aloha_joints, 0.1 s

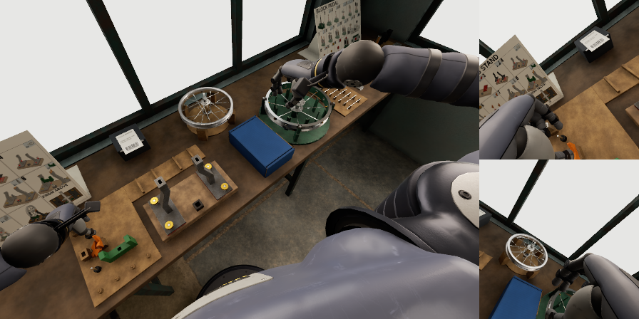R joints 84 93 -88 134 52 -50 50, 461 -341 388, 21 2 -98, 97 8 21, 33, tips 14 23 124, 24 71 125, 6 71 125, -10 40 66, -22 39 59. L joints 48 64 -83 122 20 -67 89, 455 267 179, 0 -3 -100, -97 -24 1, 20, tips 15 -23 125, 15 -71 126, 6 -44 74, -10 -40 66, -21 -39 60. Torso joints 824. Base. Head -27 57. Camera 113 -32 773, 49 -25 -84, -45 -89 0
[0.840, 1.117, -1.443, 2.127, 0.344, -1.176, 1.547, 0.20, 0.015, -0.023, 0.125, 0.015, -0.071, 0.126, 0.006, -0.044, 0.074, -0.010, -0.040, 0.066, -0.021, -0.039, 0.060, 1.463, 1.622, -1.532, 2.337, 0.905, -0.871, 0.878, 0.35, 0.014, 0.023, 0.124, 0.024, 0.071, 0.125, 0.006, 0.071, 0.125, -0.010, 0.040, 0.066, -0.022, 0.039, 0.059, 0.824, 0.000, 0.000, 0.000, -0.470, 0.991]

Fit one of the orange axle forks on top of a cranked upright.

[0.737, 1.166, -1.441, 2.016, 0.284, -0.986, 1.635, 0.35, 0.015, -0.013, 0.125, 0.016, -0.081, 0.125, 0.006, -0.044, 0.075, -0.010, -0.040, 0.066, -0.021, -0.039, 0.060, 1.463, 1.621, -1.532, 2.337, 0.905, -0.871, 0.878, 0.34, 0.014, 0.023, 0.124, 0.024, 0.071, 0.125, 0.006, 0.071, 0.125, -0.010, 0.040, 0.066, -0.021, 0.039, 0.058, 0.824, 0.000, 0.000, 0.000, -0.468, 0.991]
